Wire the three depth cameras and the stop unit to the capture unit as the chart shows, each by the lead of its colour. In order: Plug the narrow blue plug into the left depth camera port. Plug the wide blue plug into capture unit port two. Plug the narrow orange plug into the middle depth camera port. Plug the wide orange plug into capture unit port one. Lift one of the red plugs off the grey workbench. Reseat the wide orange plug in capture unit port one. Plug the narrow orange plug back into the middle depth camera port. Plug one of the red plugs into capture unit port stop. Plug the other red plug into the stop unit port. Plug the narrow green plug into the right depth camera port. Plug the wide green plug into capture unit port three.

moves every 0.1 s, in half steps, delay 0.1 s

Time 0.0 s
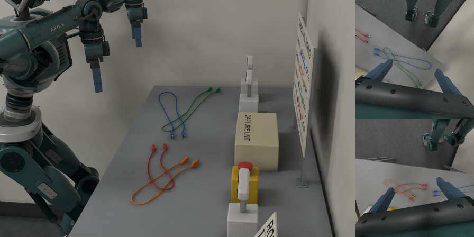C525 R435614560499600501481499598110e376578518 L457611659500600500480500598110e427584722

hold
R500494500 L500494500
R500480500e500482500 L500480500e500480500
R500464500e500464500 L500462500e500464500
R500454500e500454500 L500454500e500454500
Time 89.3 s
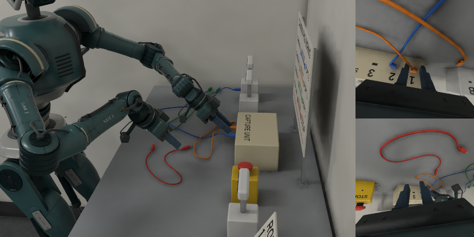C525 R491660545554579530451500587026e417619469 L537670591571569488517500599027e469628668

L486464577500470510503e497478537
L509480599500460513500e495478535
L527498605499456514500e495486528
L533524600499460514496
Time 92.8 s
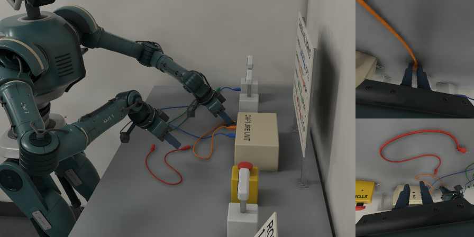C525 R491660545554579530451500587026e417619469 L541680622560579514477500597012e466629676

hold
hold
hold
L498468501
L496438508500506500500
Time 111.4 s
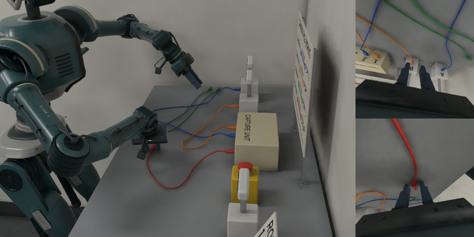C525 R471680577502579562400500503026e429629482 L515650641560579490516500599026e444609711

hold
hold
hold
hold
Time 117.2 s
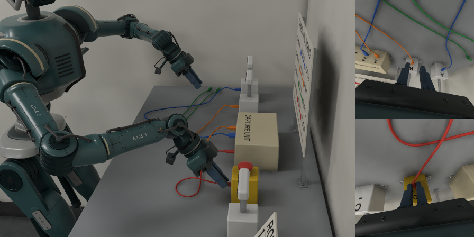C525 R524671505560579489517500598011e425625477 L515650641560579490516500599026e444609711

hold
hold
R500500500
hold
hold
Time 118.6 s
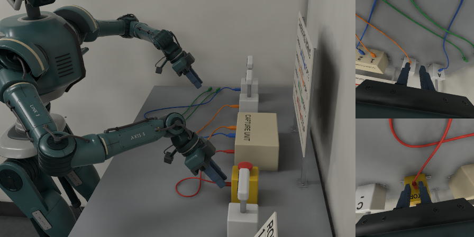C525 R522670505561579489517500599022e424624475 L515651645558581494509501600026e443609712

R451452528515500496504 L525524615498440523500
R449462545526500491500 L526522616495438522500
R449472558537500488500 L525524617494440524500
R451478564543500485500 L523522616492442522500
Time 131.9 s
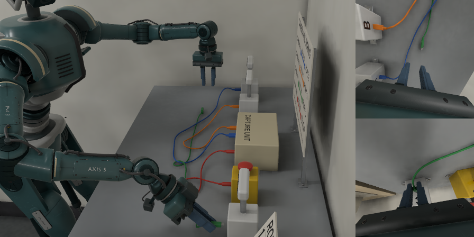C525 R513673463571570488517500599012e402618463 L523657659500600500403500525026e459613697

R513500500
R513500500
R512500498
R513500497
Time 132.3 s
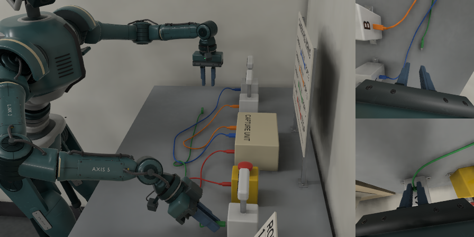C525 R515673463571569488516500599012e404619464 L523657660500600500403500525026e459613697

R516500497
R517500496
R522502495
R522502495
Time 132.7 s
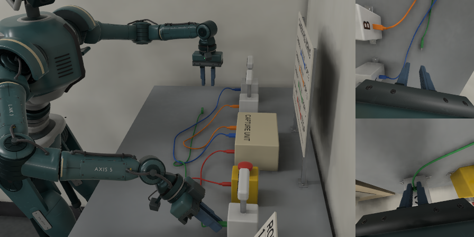C525 R516673463571570488516500599012e405619464 L523657660500600500403500525026e459613697

R502502499
hold
hold
hold
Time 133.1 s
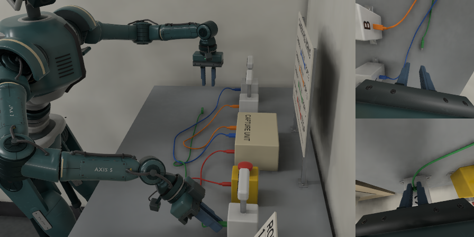C525 R517673463571570488516500599012e405619464 L524657659500600500403500525026e459613697

hold
hold
R499502498
R494502499
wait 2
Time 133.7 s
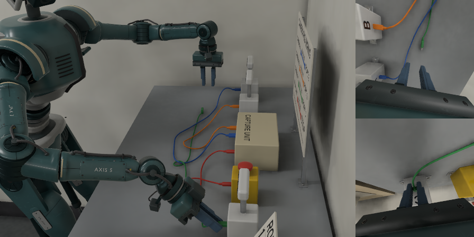C525 R517673463571569488516500599012e405619464 L523657660500600500403500525026e459613697

hold
R500500500500500500500
hold
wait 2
R497500500500500500514
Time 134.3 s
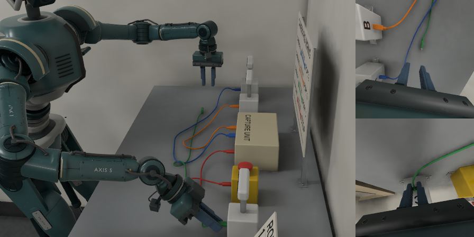C525 R517673463571569488516500599012e405619464 L523657659500600500403500525026e459613697

R497500500500500500511
hold
hold
R491492502 L499502498
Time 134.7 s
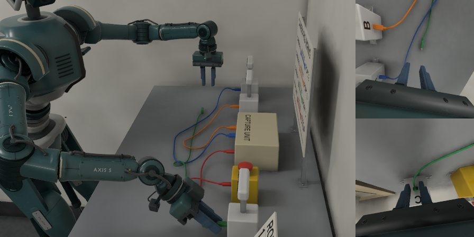C525 R516673463571569488516500599023e404619464 L523657659500600500403500525026e459613697

R465472505501502502500 L497508497500498500500
R447454521504502499500 L493514495500496500500
R444450552512500498500 L492518494500496500500
R455458584519500497507 L492518494500494500500
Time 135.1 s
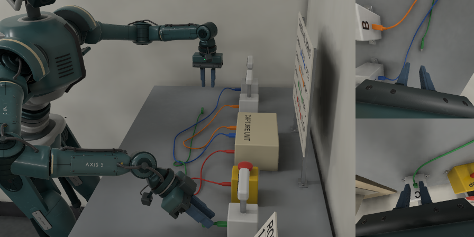C525 R510668465571569488517499598023e398615461 L523659659500600500403500524026e459614697

R470472605526500497500 L492520494500494500500
R481480617530500496500 L492520494500494500500
R484484622530498496500 L492520494500494500500
R484484622530498496500e512512505 L492520491500494500500
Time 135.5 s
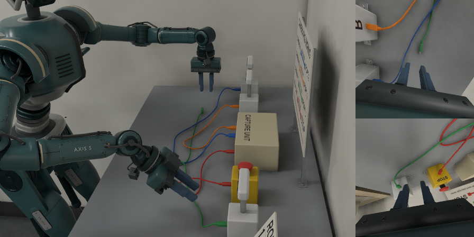C525 R503661485573568500517482597030e394614460 L521663658500600501402500520026e458615697

R485484619530500496500 L491520492500494500500
R485482619530500496500 L491520492
R483484621532500494500 L492520494499496498500
R485484619530500496500 L494520492499494498500
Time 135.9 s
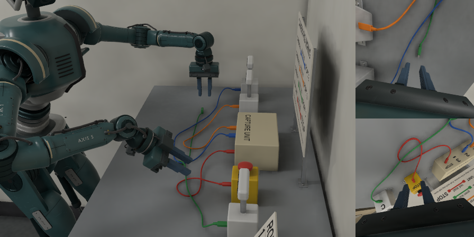C525 R500658510575564514516461591030e397618462 L519667656500600501401500516026e457617697

R486484618530498496500 L492520494500494500500
R486484618529498494500 L494520492498494501500
R483484618529500494500e532558541 L492520494498494501500
R484484609527500495500e531556544 L492518494500494500500
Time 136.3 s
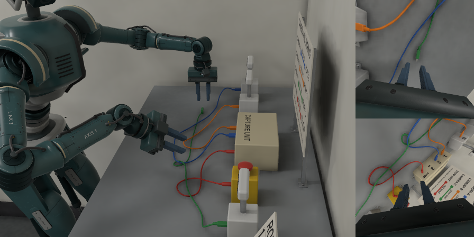C525 R497655535577557528514442580030e402629468 L518671654500600500401500512026e456619698

R489488587523500496500e525546539 L493516495
R493492558516500497500e514534530 L496510495500498500500
R496494527
R498498507
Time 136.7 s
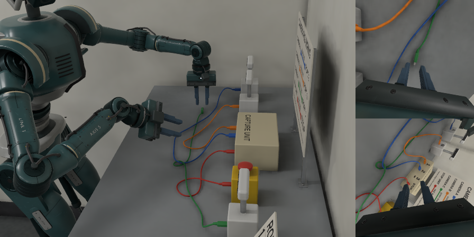C525 R495652554579550536513430570030e408639476 L517674653500600500400500509026e456620697

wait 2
L500500500
R500500500
L500506497
L502512493
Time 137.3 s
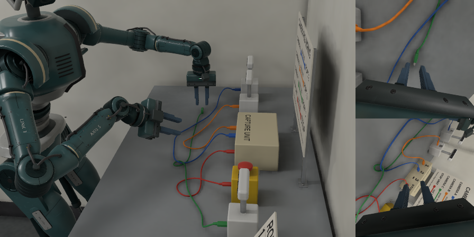C525 R495652555579550536513429569030e408639476 L517674653500600500400500508026e456620697

L501520492
L501524494
L499524498
L500518500500502500474
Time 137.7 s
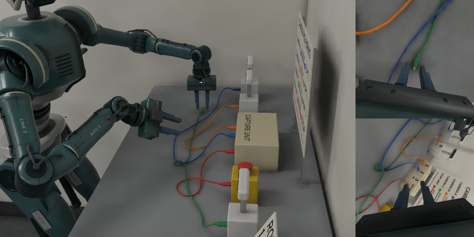C525 R495652555579550536513429570030e408639476 L517679652500600500400500508026e456622696

L500510500
hold
hold
L500498500
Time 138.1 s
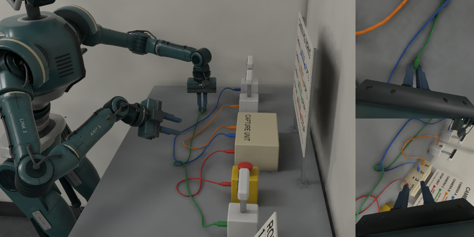C525 R495652555579550536513429569030e408639476 L517681652500600500400500509008e456623696

R501502504 L500472497499502498500
R502506509 L500440490499504496500
R502508512 L495436457497524487500
R503510513 L489454415495548478500e509492495
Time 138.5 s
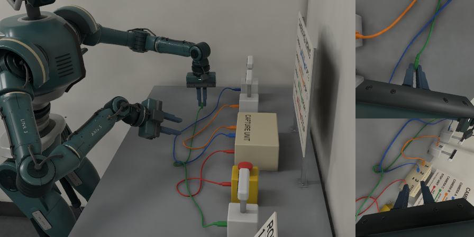C525 R495653556579550536513429570030e408640477 L517673650503600500401503512008e456621697

R504510515 L485474388491564474500e509500490
R503510516 L485484382487568472500
R503508516 L484492381481568474500
R502510514 L484494381477568475500
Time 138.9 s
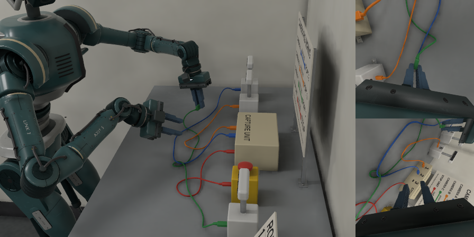C525 R496655559579550536513429569030e410642480 L514668627519597487419523554008e458621695

R503510513 L484492381475568476500
R504508515499498498500 L484492381472568479500
R504508515 L484490381470568483500e516518466
R504510515 L485490382469568487500
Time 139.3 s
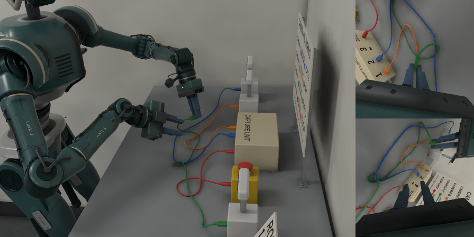C525 R496657562579549536512430570030e411645482 L510666602521589459458546579008e459626689

R504510515 L485492382468568493500
R504508515 L485492385468568496500
R503508513 L489492402472558497500
R500506510502500499500 L491494427479544499500
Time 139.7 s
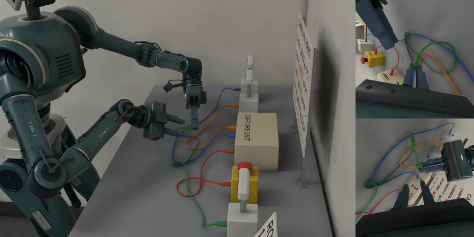C525 R497659565579549537512430570030e412647485 L507664578498576435500565576008e464630677

R501504504 L494498458487524500500
hold
hold
hold
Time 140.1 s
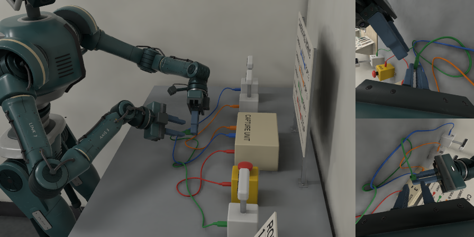C525 R498660566579549537511429570030e412648486 L506664570488570430511571570008e467633668

R506512511
R512524521 L500500500
R513528525498500501500
R514524523 L500500500500502500500
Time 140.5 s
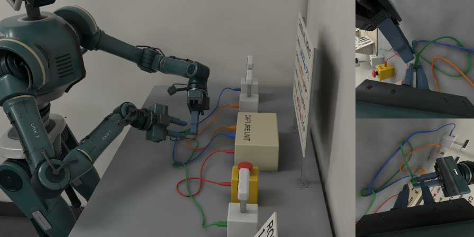C525 R499662568579549537511429570030e413650489 L506664570488571430511571570008e467633668

R510518515
R506512511
R502506506
hold
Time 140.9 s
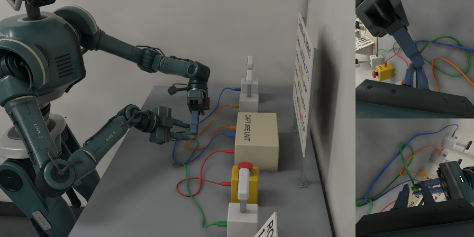C525 R501666572579549536512430570030e414652493 L506664570488571430512571570008e467633668

hold
R500500500500500500470
hold
hold
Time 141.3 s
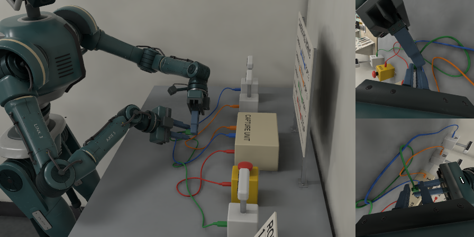C525 R501666572579549536512430570021e414652493 L506664570488571430512571570008e467633668

R500498500
hold
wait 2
L500500500500500500515
L500500500500500500512
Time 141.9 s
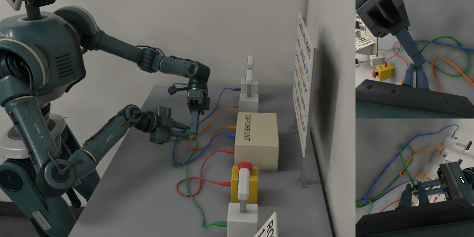C525 R501666572579550536512430570016e414652493 L506664570488571430512571570008e467633668

hold
hold
L501498502
L508482516
R502500499498502501500 L514464535
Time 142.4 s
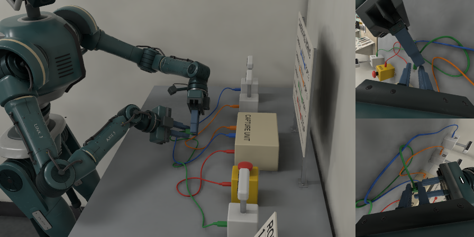C525 R501666572579549536512430570016e414652493 L506664570488571430512571570020e467633668

R509500495487502503500e524488501 L514450551
R522500492471500503500 L507444559500500500506
R531502487458500506500 L503438573506498498500
R534502485451502507500 L498440588513496494500
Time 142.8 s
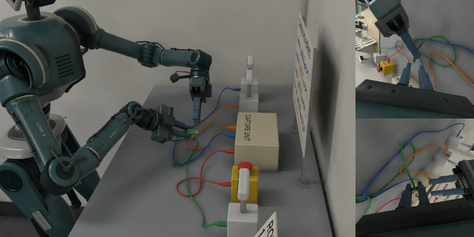C525 R503666571578554531513437576016e419650493 L508654580488571430512571570025e467629675

R535502486448502509500 L485462604527492485500e479450578
R540502485448502509500 L472486614541490477500
R544506484448502509500 L463504619549488472500
R548512486450500508500e557464544 L461510618554490468500
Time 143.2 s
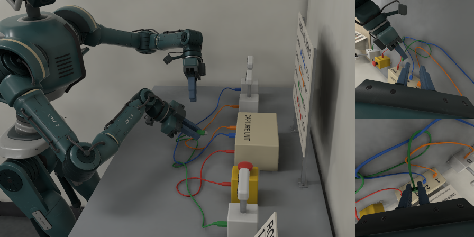C525 R511667568574566509517469594016e432644500 L506646601500583444514555582026e462619690

R556526490460500505500e547470544 L459514620556492467500
R563536494474500503500 L462512617553494467500
R551538499488500502500 L468510596544496471500
R537530501 L477508569533498480500
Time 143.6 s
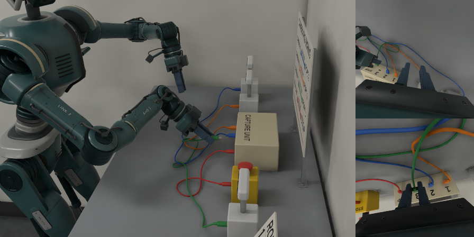C525 R522672565571570489518498598016e442638510 L497648626524595479517517597026e453611704

R520518502 L488506536518500490500
hold
R500500500500500500500 L500500503503500500500
L500500500
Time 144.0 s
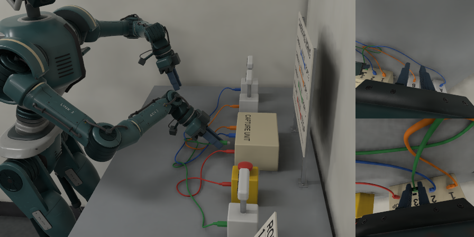C525 R528676566571570488517499598016e443638513 L494649635534594494517500599026e449609708

hold
hold
hold
R502500499
R503498495
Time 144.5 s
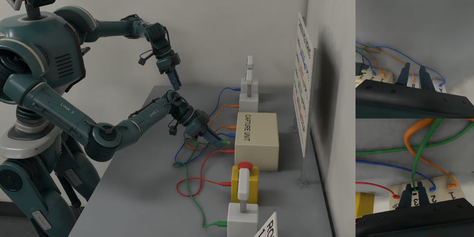C525 R527676566571570488517499598016e443638513 L494649635533594495517500599026e449609707

R505496491
R505496491
R505496491499498498500
R505496491
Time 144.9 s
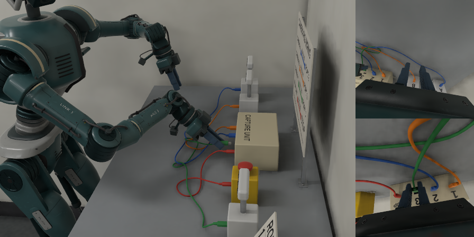C525 R528675564571570488517499598016e443638512 L494649635533594495517500599026e449609707

R508498494
R510498497
R512498498
R512498498
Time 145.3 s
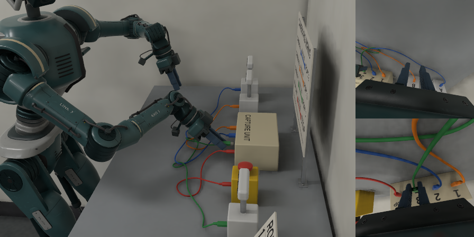C525 R530675562571569488517500599016e443637512 L494649635533594495517500599026e449609707

R512500498
R513500497
R512500498
R513500497
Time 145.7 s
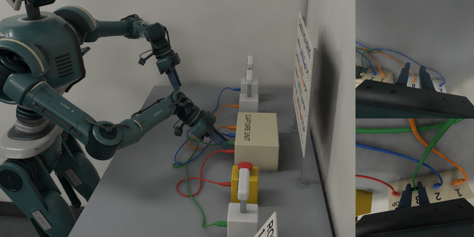C525 R532675562571569488516500599016e444637512 L494649635533594495517500599026e449609707

R516500497
R517500496
R520502496500500500500
R522502495
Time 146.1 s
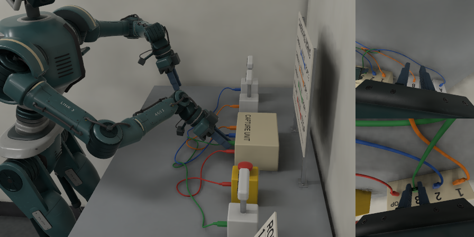C525 R534675562571570488517500599016e445636513 L494649635534594495517500599026e449609707

R523502494
R503504500500500500500
R503502500
hold
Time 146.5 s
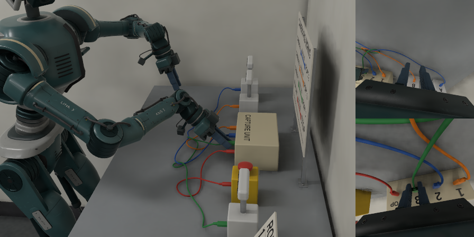C525 R534675562570570488517500599016e445636514 L494649635533594495517500599026e449609707

hold
hold
hold
R500502500500500497500
R497502500
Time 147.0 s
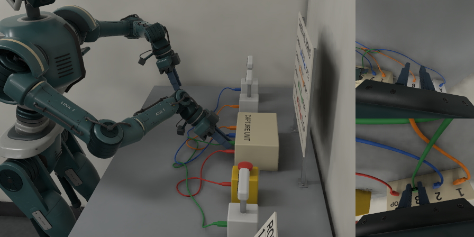C525 R534675562570570488517500599016e445636514 L494649635533594495517500599026e449609707

R496502501
hold
hold
R500500500500500500500
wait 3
R500500500500500500515
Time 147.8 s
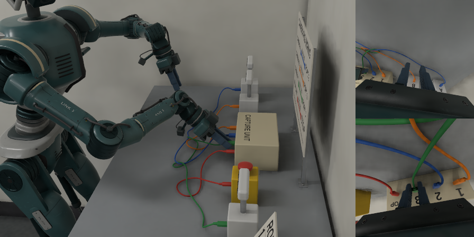C525 R534675562571569488517499599016e445636513 L494649635533594495517500599026e449609707

R500500500500500500514
hold
hold
R490492500
